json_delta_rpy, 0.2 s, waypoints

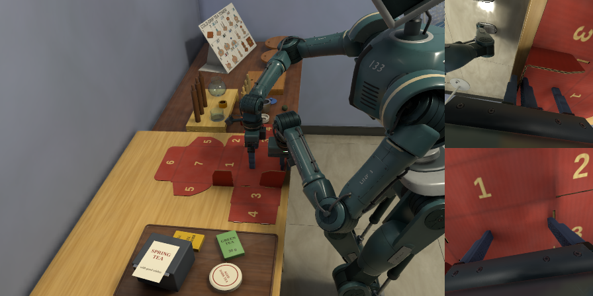R 449 -147 15, 2 0 -100, -8 -100 0, 110. L 343 -28 54, 2 -27 -96, 99 -10 5, 9. Base. Camera 404 1023 878, 11 -81 -57, -99 -6 -10

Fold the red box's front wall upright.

{"right": {"position": {"x": -3.5, "y": -0.5, "z": -9.6}, "rotation": {"roll": 0.5, "pitch": 0.6, "yaw": 0.2}}, "left": {"position": {"x": 2.4, "y": 0.6, "z": -2.0}, "rotation": {"roll": 0.4, "pitch": -0.4, "yaw": 0.6}, "grip": 0.04}, "base": {"forward": -0.6, "left": 0.1, "turn_left": 0.0}}
